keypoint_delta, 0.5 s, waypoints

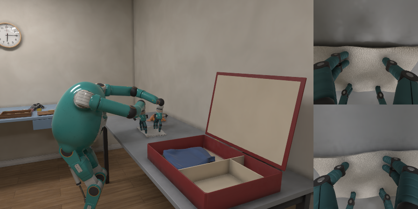R -108 587 1921, 11 99 5, -34 -1 94, 80, tips 0 -49 145, 12 48 147, -12 48 147. L 8 585 1963, -10 99 -5, 34 -1 -94, 79, tips 0 49 146, 12 -48 147, -12 -48 147. Base. Camera 608, 0 18 98, 100 0 0

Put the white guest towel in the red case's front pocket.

R500504500495499514505500486t500510499i500491500m500492499 L500505500494500515506500485t500488499i500509500m500510499 B500500500
